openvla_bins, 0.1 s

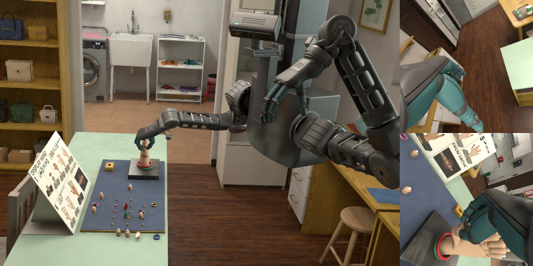R -261 68 2034, -14 67 73, -99 -7 -12, 13, tips 15 33 124, 23 62 125, 6 61 125, -10 43 55. L 205 -48 1036, -7 93 35, 89 -10 44, 96, tips 15 12 123, 21 -106 124, 4 -106 125, -13 -107 122. Base. Camera 980, 7 -93 -35

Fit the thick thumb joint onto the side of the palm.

128 129 129 128 128 128 0 128 128 128 128 128 128 128 128 128 128 128 128 128 128 128 128 128 128 255 128 128 128 128 128 128 128 128 128 128 128 128 128 128 128
